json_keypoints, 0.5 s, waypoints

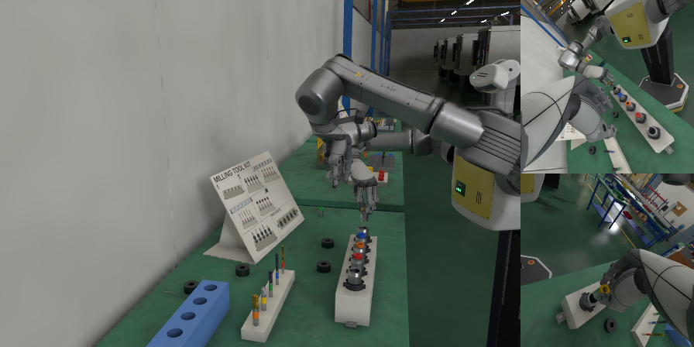R 466 25 179, -1 0 -100, -24 97 0, 12, tips 16 36 134, 26 66 135, 6 63 134, -11 47 60. L 609 263 341, 0 0 -100, 51 86 0, 32, tips 15 -27 134, 26 -75 136, 7 -75 135, -11 -43 71. Base. Camera 884 1272 627, -9 -96 -25, -100 10 -2
{"right": {"points": [466.3, 25.6, 299.0, 469.5, 9.4, 179.1, 461.7, 40.8, 179.0], "thumb": [16.2, 36.0, 133.8], "index": [25.6, 65.9, 135.2], "middle": [6.3, 63.3, 134.1], "ring": [-10.6, 46.7, 60.3]}, "left": {"points": [609.3, 263.1, 460.8, 622.6, 285.1, 340.7, 596.2, 240.6, 340.8], "thumb": [14.7, -26.8, 134.2], "index": [26.0, -74.9, 135.8], "middle": [6.6, -74.6, 135.1], "ring": [-10.7, -43.3, 71.1]}, "base": [0.0, 0.0, 0.000]}

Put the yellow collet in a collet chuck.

{"right": {"points": [464.2, 25.7, 292.5, 466.8, 16.1, 172.5, 461.9, 35.5, 172.5], "thumb": [14.2, 50.0, 128.8], "index": [24.0, 57.1, 132.2], "middle": [6.3, 58.5, 131.9], "ring": [-10.6, 46.1, 60.4]}, "left": {"points": [609.1, 261.9, 461.2, 622.4, 284.1, 341.2, 596.0, 239.6, 341.2], "thumb": [14.2, -27.0, 134.2], "index": [25.5, -75.6, 135.8], "middle": [6.6, -74.4, 135.1], "ring": [-10.7, -43.3, 70.3]}, "base": [0.1, 0.2, 0.000]}
